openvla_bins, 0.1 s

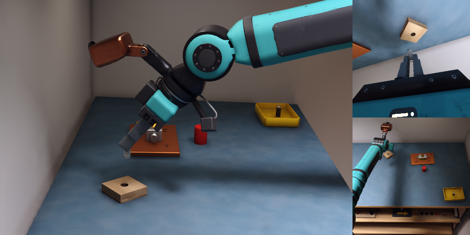R -86 43 1064, -65 68 34, -18 30 -94, 11. Camera 1278, 4 -95 -32

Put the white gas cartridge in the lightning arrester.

131 122 145 128 132 129 0
